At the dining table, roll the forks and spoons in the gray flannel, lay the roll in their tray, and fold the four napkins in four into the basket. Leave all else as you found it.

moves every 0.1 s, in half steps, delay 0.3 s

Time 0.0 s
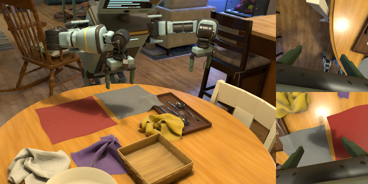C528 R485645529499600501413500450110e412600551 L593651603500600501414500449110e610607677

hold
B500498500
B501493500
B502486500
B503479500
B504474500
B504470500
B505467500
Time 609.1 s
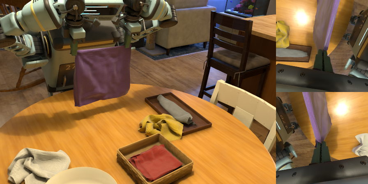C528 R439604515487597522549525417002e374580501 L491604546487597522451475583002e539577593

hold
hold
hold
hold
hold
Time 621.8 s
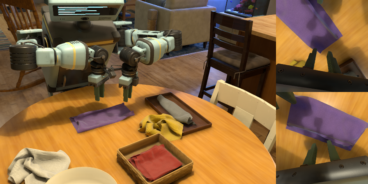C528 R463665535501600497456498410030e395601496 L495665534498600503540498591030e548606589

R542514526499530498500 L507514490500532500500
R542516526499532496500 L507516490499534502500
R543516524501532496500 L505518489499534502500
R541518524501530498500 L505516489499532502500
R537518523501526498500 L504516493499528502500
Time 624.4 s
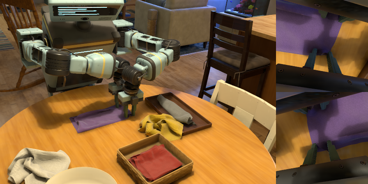C528 R486684549502600495414499449030e423610508 L498684528497600505586500551030e547618585

R495508496 L495508496
R493508496500500500495 L493508496
R491508495 L493508496499500502495
R491508495500500500495 L491508495
R490508493e493494496 L491508495499500502495
R491508493502502501495 L491508495
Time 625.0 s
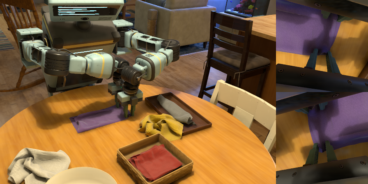C528 R485684549503600495414500449021e423610508 L497684527498600505586499551025e546618584

R491508493 L493508496500500500495
R495508496500500500497
L499508498500500500497
R499508498500500500497
L499508498499500502497
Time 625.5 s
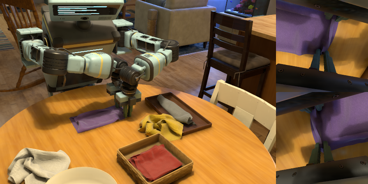C528 R484684548503600495414500450010e421609507 L495684527497600504586500551012e545618583

hold
L500508500
hold
R498508499500500500504 L500508500500500500497
L500508500502500501504
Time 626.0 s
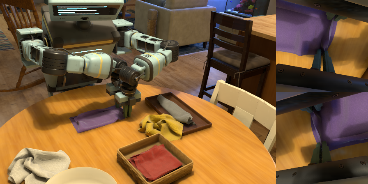C528 R483684548503600495414500450004e421609506 L495684526497600504586500551008e545618583

hold
L500508500500500500500
hold
hold
hold
hold
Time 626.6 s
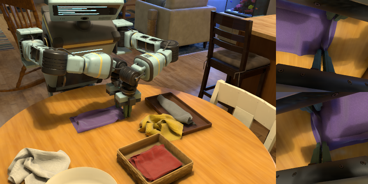C528 R483684548503600495414500450004e421609506 L495684526497600504586500551007e545619583

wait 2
R498492499 L500490500500502500500
R496474499500502500500 L500472500e501478502
R498454499500502500500 L501452498500500500504e498468499
R498440499500498500500 L501440498500498500504e499468502
R497436497500492500500 L501434498500492500500e498466501
R494436492500486500500 L503434497500486500500
R491436487499482502500 L504436495500484500500
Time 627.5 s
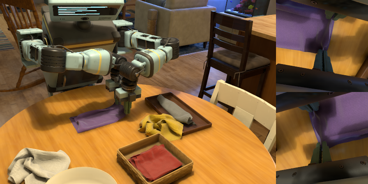C528 R483677548503600495413500450004e420606506 L495677526497600504587500550002e545615583

R490438485499482502500 L502438494502482501500
R490440483500482500500 L502440492502482501500
R489440480500482500500 L503440490500482500500e492468500
R488440478500482500500e474472495 L505442491500482500500e489462501
R488442478500482500500e474470497 L505442491500482500500
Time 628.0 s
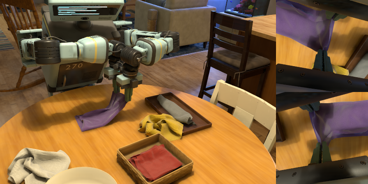C528 R481662545503600495420500440004e415598505 L495662525497600504580500560002e544606584

R489442474500478500500 L503442488500478500500
R489444472499474502500 L504444487500474500500
R488444468500472500500 L504446485500472500500
R489448464500472500500 L502448484500472500500
R489452459499472502500 L501450482501472498500
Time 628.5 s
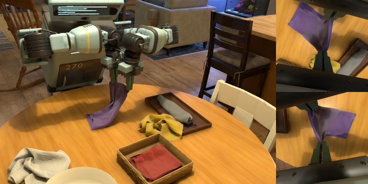C528 R478644538504600496434500425004e408591504 L496644522496600503566500575002e542598584

R490452460499472502500 L502452480500472500500
R491454458500474500500 L504454478500474500500
R494454455500472500500 L504454478500472500500e477472494
R495456453500470500500 L504456478500470500500e475470493
R496458453498470499500 L506458479498470499500
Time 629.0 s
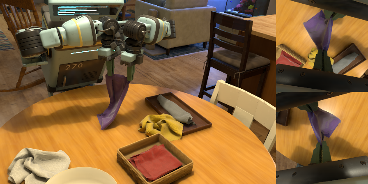C528 R475630528505600498456500410004e402589502 L497630517495600502544500590002e537591582

R500464454496470501500 L508464479496470499500
R502468455494468500500 L507468481496468499500
R504470457492468500500 L509470484494468500500
R506472458492468500500e500486506 L506472485492468500500
R507474458490468499500 L508474486490468499500
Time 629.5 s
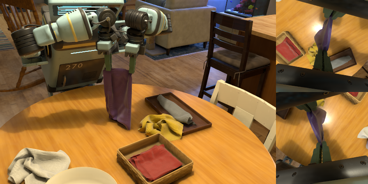C528 R474620517505600498479499402004e399587501 L499620512495600500521501598002e532585580

R509476459490468499500 L508476486490470499500
R510478457490468499500 L509480484490470499500
R512480456490470499500 L509482484492470500500
R514482456490470499500 L509482484492468500500e490482506
R517484455490468499500 L509484482490468497500
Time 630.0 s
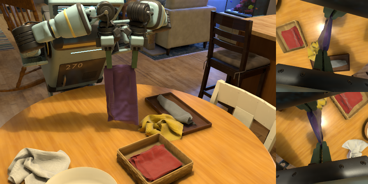C528 R476612504508599492511491401004e399585503 L501612507497599490489509599002e530581581

R522488452488470497500 L513488477488470497500
R527490447485472496500 L516490471487472496500
R530492444483476493500 L520492464483476493500
R533494443482478491500e509496505 L524494459482480491500
R529496448484482491500 L523496461484484491500
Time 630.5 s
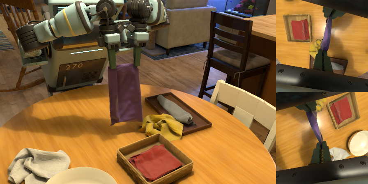C528 R481608492513598485538482409004e403584504 L504608502503598481462519591002e528577582

R525494455486486492500 L520496464488486492500
R520498464489490495500 L516498471491488495500
R515498475493494496500 L512500480493492496500
R508500488497496497500 L507500491
hold
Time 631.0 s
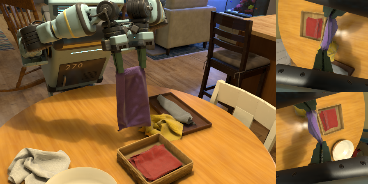C528 R489607478523594475551467420004e406585506 L510607492514594469449533580002e525577580

hold
L500500500
hold
hold
hold
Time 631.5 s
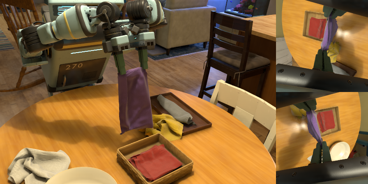C528 R490607476525593473552464423004e407585506 L511607490516593467448536578002e524577579

hold
hold
hold
hold
hold
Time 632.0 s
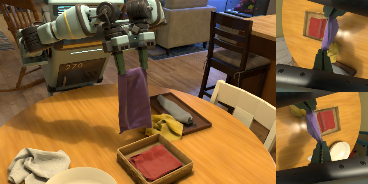C528 R490607476525593473552464422004e407585506 L511607490516593468448536578002e524577579

hold
hold
hold
hold
hold
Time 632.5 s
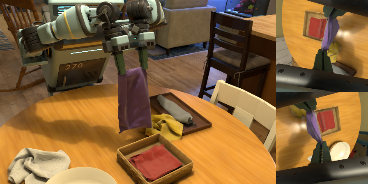C528 R490607476525593473552464422004e407585506 L511607490516593468448536578002e524577579

hold
hold
hold
hold
R504498493498498499500 L502498492498498499500
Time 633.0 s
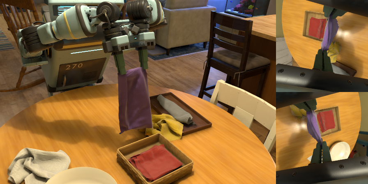C528 R490607476525593473552464422004e407585506 L511607490516593468448536578002e524577579

R507496483496496499500 L504498485496496499500
R509496474496494499500 L508498477497494497500
R513496468497494497500 L509496476497492497500
R514496466495492496500 L509496474495492496500
R513496468493492496500 L509496474495492496500
R513498468495492496500 L510498472495492496500
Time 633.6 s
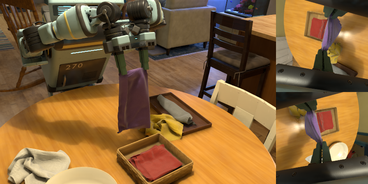C528 R491606473526593472554463424004e408585506 L512606487517593466446538576002e522578577

R515498467495492496500 L508500471495492495500
R515500467495492496500 L510500472495494495500
R515500467493494494500 L509500474495494496500
R515500467493494494500 L509502474493492496500
R515502467495492495500 L509504474493492494500
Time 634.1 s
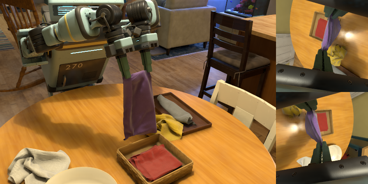C528 R495606464531591471558458430004e413586509 L515606480523590464442542570002e515579572

R515506469493492494500 L511506474493492494500
R514510471493492494500 L509508476493492494500
R510516480495494496500 L507516483495494495500e488504492
R507522491497496497500 L502524492497496497500
R501526498 L502524499
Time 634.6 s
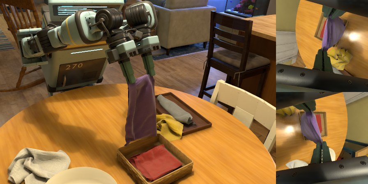C528 R499606456537587469560451436004e419588512 L517606473529587461440549564002e508582568

R500524500 L502524501
R500518500 L500520500
R500514500e491500493 L500514500
L500506500
hold
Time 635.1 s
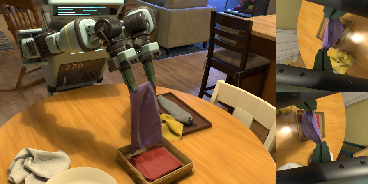C528 R501612453541585468561448440004e416592508 L518612471533585460439552560002e510583567

hold
hold
hold
hold
hold
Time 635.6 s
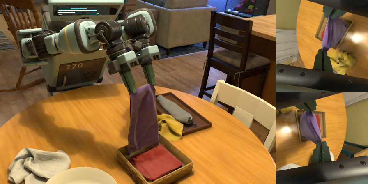C528 R501614453541585468561448440004e415592507 L518614471533586460439552560002e511584568

hold
hold
hold
hold
hold
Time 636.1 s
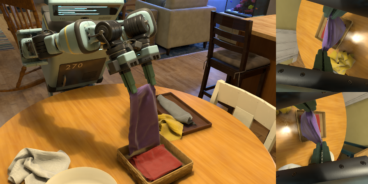C528 R501614453541586468561448440004e415592507 L518614471533586460439552560002e511584568

hold
hold
hold
hold
R502508501498500499500 L502508501
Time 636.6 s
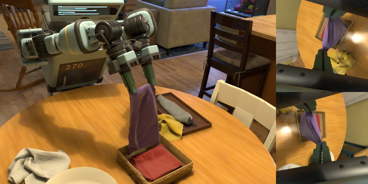C528 R501614453541586468561448440004e415592507 L518614471533586460439552560002e511584568

R502516499498502499500 L504516499499500498500
R505522495497504497500 L508522494497502497500
R508522492495504495500 L511522489495504495500
R512518487491504493500 L517518484491506493500
R516512482490506491500 L519512478490506491500
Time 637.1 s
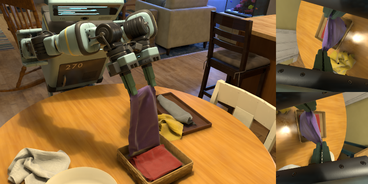C528 R501615453541585467560448440004e414593506 L519615471533585459440552560002e512584568

R518508480488506490500 L521508477488506490500
R516506480488504490500 L520506474490506491500
R516506480490504491500 L520506474490506491500
R517508478492506492500 L520508474490504491500
R516510480490506491500 L519510476490504493500
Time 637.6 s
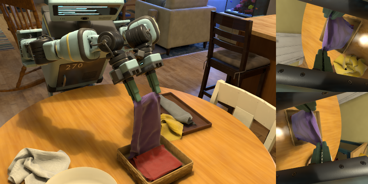C528 R505620449545579458553438442004e413597504 L523620466537579451447562559002e515587568

R516512482491504493500 L519512478491504493500
R513516483491504493500 L518516480491504493500
R515518483491504493500 L516518480491506493500
R513520483493506494500 L516518482491506493500
R513518485493504494500 L515518483493504494500e502508499
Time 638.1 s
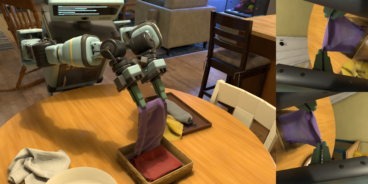C528 R509622444548572450546430445004e414600504 L528622459540572443454570555002e516590567

R510516488493504496500 L513518485495504496500
R507514491495504496500 L508514488495504496500
R506512493497502497500 L507512491495502496500
R505508495497502497500 L506508493
R503504497
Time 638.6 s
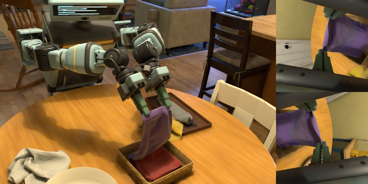C528 R512627440549566443540425448004e416604504 L532627455541566437460575553002e517594566

hold
hold
hold
hold
hold
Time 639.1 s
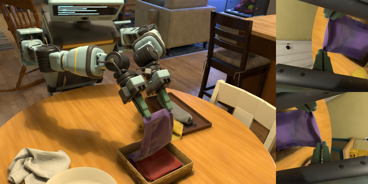C528 R513629439550564441538423448004e417605504 L533629454541564435462577552002e518595566

R504508495496500499500 L506508493497502497500
R510518488495502496500 L512518487493502496500
R515528483491502493500 L516528482491502493500
R516532480490504493500 L519530478490502493500
R517534478488504492500 L517534476488504492500
R516536480488502492500 L517536478488504492500
R516536480490502493500 L519536478490502493500
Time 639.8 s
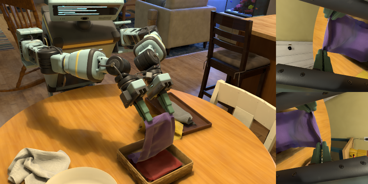C528 R515632437551561439535420451004e418608505 L535632451542561433465580549002e518598565

R516536480491502493500 L519536478490502493500
R516534482491502493500 L518538480491500493500
R516538482491502493500 L516538482491500495500
R513540485491500495500 L510538486493500496500
R508542494495500496500 L508542494
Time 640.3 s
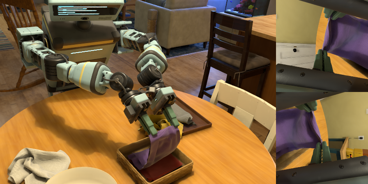C528 R519642431553551432529414458004e423615508 L540641445544551426472586542002e518606563

R498542506502502501500 L498542506502500501500e502510501
R489538518510500507500 L491538518509500507500
R482530528518500511500e470490475 L483530531518500511500
R479524538521500514500e467482476 L479522538521502514500
R476522541523500515500e471484477 L476518541523502515500
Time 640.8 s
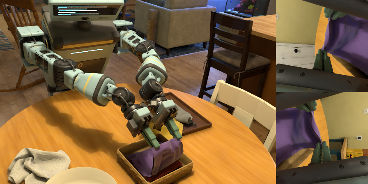C528 R521652429554546429526411462004e428622511 L542653443545546424474589538002e515614561

R476520543523500515500 L476522541523502515500
R477524539523502515500 L475526537523502515500
R479526538523504515500 L480526536523504515500
R480530536523502515500 L480530534525504515500
R481534532523502515500 L483532531523502515500
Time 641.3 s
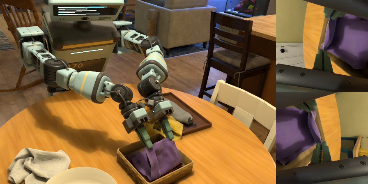C528 R516659439547564439535423447004e420620505 L537659453538564433464577554002e522610565

R485534525521502514500 L483532524521502512500
R488530520518500511500 L488530520518500511500
R490524514514500508500 L492526514512500508500
R493518510509500505500 L493518509509500505500
R498510506505500504500 L496508505505500504500
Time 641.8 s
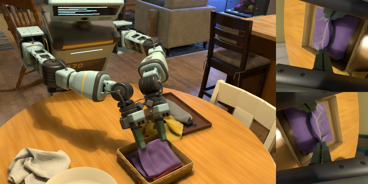C528 R510667447536581453543441432004e420620505 L532667461527581448457559568002e524611566

hold
hold
R498500499
hold
hold
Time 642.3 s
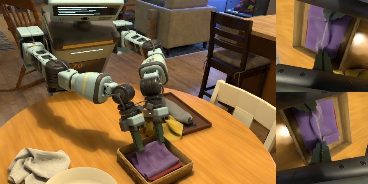C528 R509671450532586460546449427004e422621507 L530671463523586454454551572002e523613565

L500500500
hold
R497502503501500502500 L495502503502500501500
R492504508503500503500 L492506508504500501500
R489510511507500504500 L489510511507500504500
R489514511509500505500 L489514511509500507500
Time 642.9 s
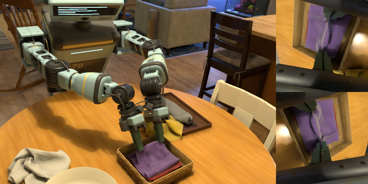C528 R509671450532586460546449427004e422621507 L530671463523586454454551572002e523613565

R494518507509500505500 L492518506509500507500
R498520501507500504500 L498520501507500504500
R501518498 L499516498
R501514496501500502500 L501514496504500501500
R501508496501500502500 L503510497
